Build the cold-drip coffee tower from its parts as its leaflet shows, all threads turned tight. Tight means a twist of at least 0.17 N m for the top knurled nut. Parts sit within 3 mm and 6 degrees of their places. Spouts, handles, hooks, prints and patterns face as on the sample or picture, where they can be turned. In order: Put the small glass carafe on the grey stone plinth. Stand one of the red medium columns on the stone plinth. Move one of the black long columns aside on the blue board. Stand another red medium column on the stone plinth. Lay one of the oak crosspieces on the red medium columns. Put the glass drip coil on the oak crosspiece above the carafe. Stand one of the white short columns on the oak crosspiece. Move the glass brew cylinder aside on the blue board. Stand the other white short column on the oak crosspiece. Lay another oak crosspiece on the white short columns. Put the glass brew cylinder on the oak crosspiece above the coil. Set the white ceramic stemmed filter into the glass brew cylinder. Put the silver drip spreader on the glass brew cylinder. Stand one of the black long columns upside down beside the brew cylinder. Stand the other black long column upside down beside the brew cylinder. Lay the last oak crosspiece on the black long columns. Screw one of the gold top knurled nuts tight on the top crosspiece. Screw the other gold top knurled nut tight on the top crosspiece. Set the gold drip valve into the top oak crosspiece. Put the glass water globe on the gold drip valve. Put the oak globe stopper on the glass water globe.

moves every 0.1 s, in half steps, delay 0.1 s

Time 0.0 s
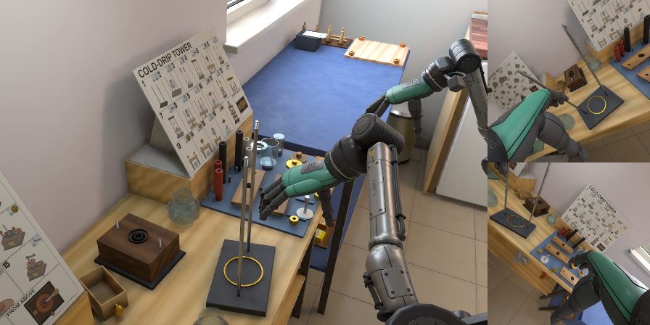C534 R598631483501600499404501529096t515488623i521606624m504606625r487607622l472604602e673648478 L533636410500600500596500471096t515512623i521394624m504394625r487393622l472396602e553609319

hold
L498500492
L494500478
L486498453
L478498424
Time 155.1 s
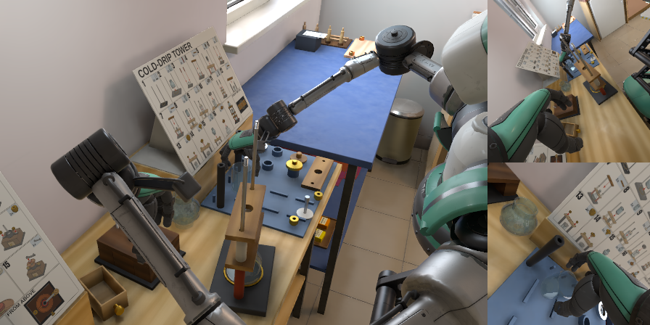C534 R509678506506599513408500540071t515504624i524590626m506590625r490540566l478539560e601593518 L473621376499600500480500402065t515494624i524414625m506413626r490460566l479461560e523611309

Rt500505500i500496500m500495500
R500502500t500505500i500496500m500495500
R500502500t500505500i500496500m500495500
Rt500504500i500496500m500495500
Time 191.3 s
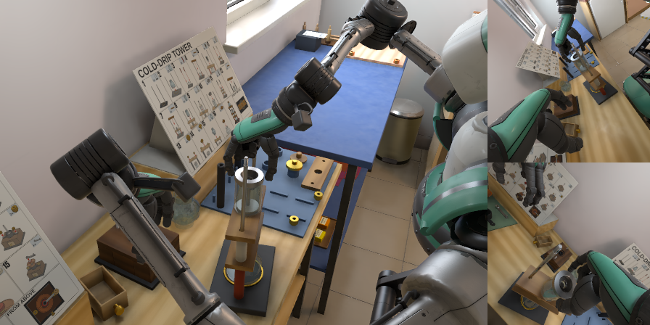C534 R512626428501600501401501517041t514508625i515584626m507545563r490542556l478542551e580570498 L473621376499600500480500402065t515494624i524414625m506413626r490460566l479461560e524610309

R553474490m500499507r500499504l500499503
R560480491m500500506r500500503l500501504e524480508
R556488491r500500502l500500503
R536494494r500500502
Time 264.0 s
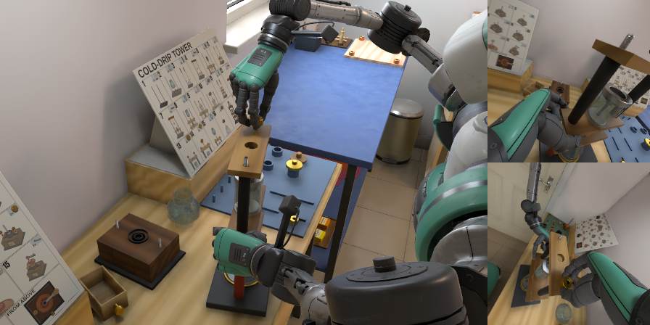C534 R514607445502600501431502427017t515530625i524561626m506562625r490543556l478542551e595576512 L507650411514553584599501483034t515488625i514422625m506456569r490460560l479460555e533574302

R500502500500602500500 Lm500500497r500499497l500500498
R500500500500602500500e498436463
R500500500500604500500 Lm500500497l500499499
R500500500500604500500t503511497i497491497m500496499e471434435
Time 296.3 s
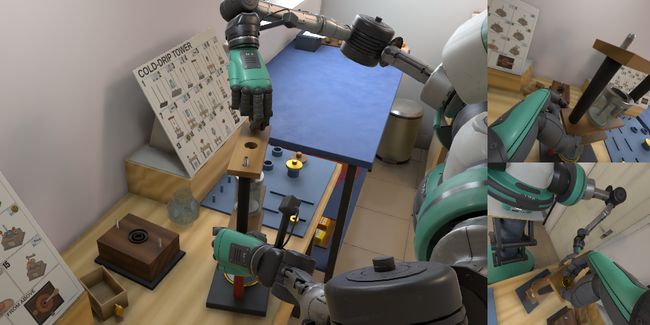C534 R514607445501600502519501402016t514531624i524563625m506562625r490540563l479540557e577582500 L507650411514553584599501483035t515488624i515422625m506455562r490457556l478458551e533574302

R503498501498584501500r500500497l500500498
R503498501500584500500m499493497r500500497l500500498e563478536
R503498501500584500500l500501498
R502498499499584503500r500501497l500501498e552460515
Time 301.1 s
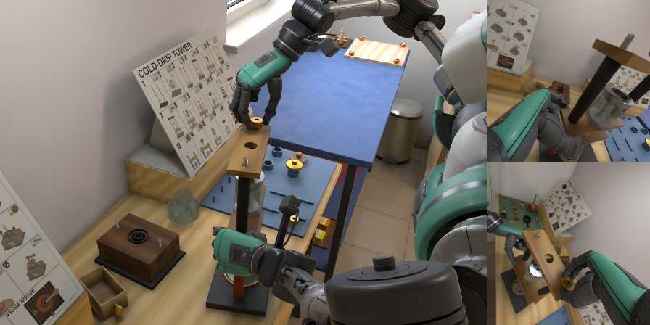C534 R514608445502600501406502466020t515529624i524565625m506563625r490540566l478539559e600567510 L507650411514553584599501484035t515488624i515422625m506455562r490457556l478458551e533574302

R500500500500508500500t500501500i499500500m500499500
R500500500500508500500t501510497i499496499m500496498r500500499l501500499
R500500500500512500500t502521493i498492497m499492496r500500497l501500497
R500500500500518500500t504527490i498488496m499488494e504482491
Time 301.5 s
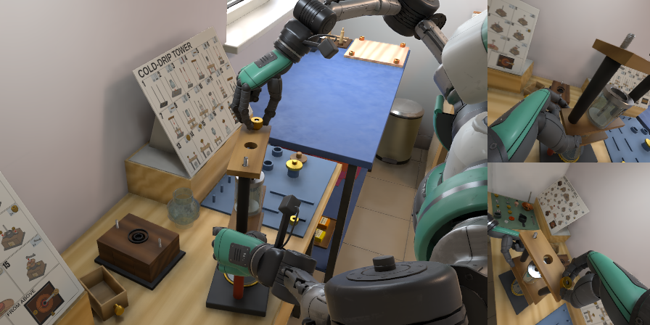C534 R514608445502600501404502471017t514530624i524563625m506562625r490540565l479539559e600566509 L507650411514553584599501483035t515488624i515422625m506455562r490457556l478458551e533574302

R500498500501526502500t504525490r500500497l501500497
R500498500500532500500t505526490i498487495m500487494r500500497l501500498
R500498500500536500500l500500498
R500498500500536500500t508525490i498488496r500500497l500500498
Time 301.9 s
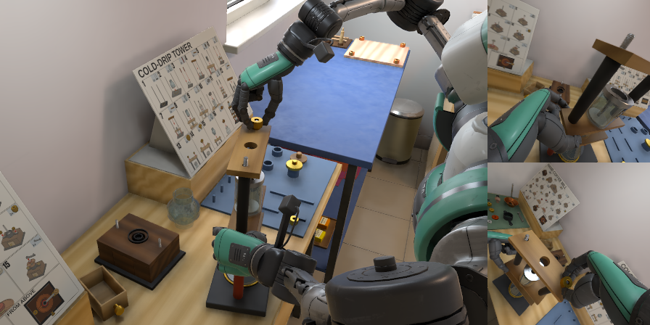C534 R514608445501600500400501490015t511532624i524562625m506562625r490540561l479539555e600562507 L507650411514553584599501484035t515488624i515422625m506455562r490457556l478458551e533574302

R500498500502528499500t509526490l500500498
R500498500502518499500r500501497l500501498
R500498500500512500500
R500498500500512500500
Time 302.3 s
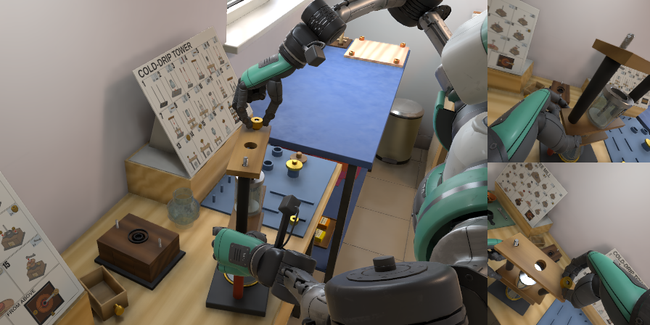C534 R514608445502600501400501508015t511532624i524561625m507562625r490541558l479540553e599559504 L507650411514553584599501483035t515488624i515422625m506455562r490457556l478458551e533574302

R500498500500514500500t511526490m499486494r500501499l500501499
R500498500500514500500
R500498500500512500500
R500498500500512500500t511526490r499501499l500501499e500486488
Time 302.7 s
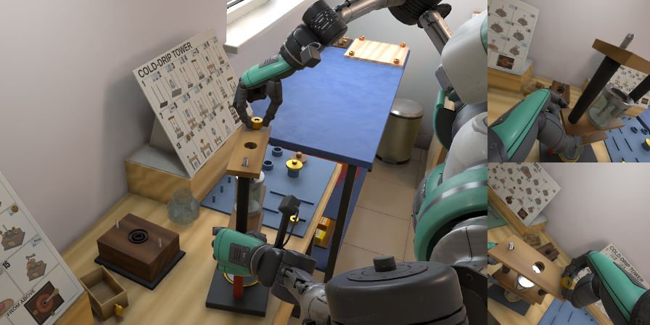C534 R514608445501600501401501517015t512531624i524561625m507562625r490542557l478541552e598557503 L507650411514553584599501483035t515488624i515422625m506455562r490457556l478458551e533574302

R500498500500514500500
R500500500500498500500
Rt512527489m498485493
hold
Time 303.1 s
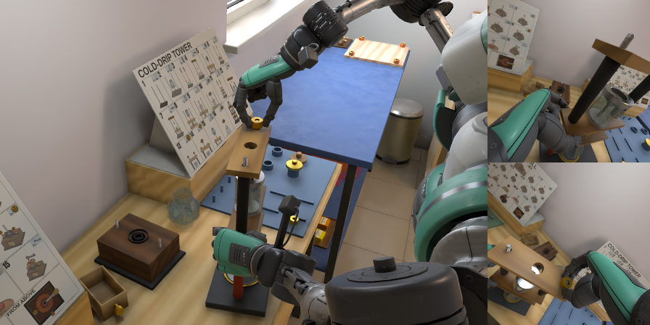C534 R514608445501600501402501519015t512531624i524561625m507562625r490542556l478542551e598556502 L507650411514553584599501483035t515488624i515422625m506455562r490457556l478458551e533574302

hold
Rt513527490
Rt513528488i497487495
R500498500500510500500
R497498499500518500500t513530487m499485493
R497498499501520502500i498486495
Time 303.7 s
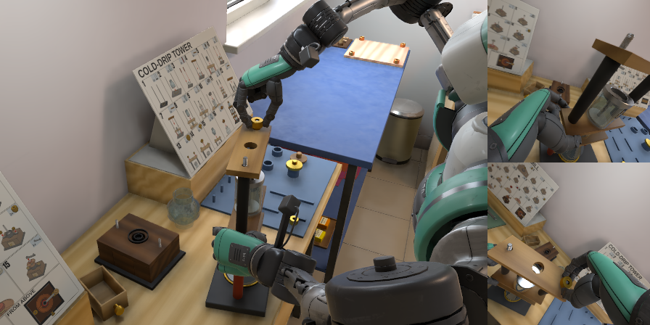C534 R514608445501600500402501520015t513531624i524562625m506561625r490542556l478542551e598556502 L507650411514553583599501483035t515488624i515422625m506455562r490457556l478458551e533574302

R499498498501520502500
R499498498500522500500
R499500498500526500500
R498498497500526500500
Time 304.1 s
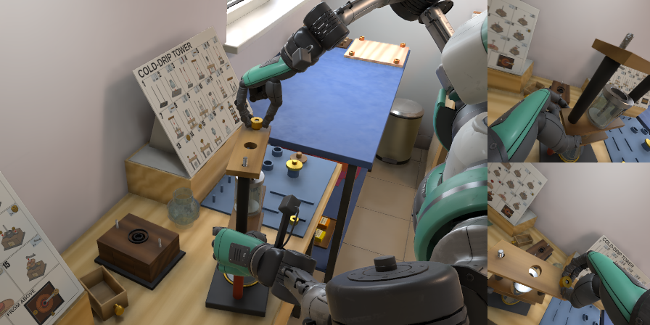C534 R514608446501600501406501533014t514532624i525562625m505560625r490542556l478542551e597554499 L507650411514553583599501483035t515488624i515422625m506455562r490457556l478458551e533574302

R498498497500526500500i496485495m500489495 L500500500
R496498498500526500500
R497498499500528500500
R500500500500528500500t507528488i496486494m501487494
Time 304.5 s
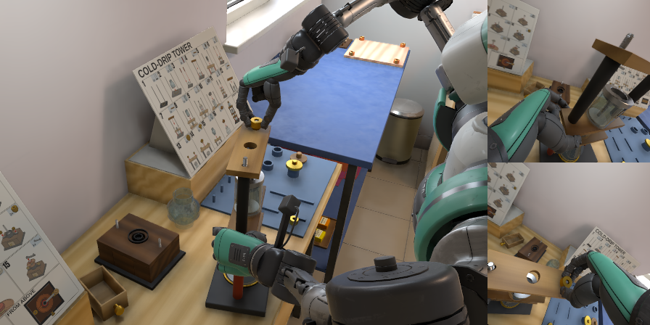C534 R514608445501600501413500549014t518532624i525561625m505560625r490542556l478542551e594552495 L507650411514553584599501484035t515488624i515422625m506455562r490457556l478458551e533574302

R500500500500526500500
R500500500502522499500
R500500500502518499500 Lt503467493i504533490
R500500500500510500500
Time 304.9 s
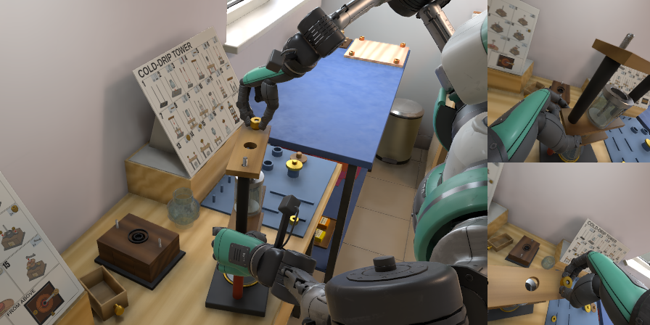C534 R514608445501600501423500564014t517532624i524561625m506561625r490542556l478542551e592550491 L507650411514553584599501484035t515488624i515422625m506455562r490457556l478458551e533574302

hold
hold
R500500500500498500500t505520493i498491497m499490496
R500500500500496500500t501506498i499497499m500497499
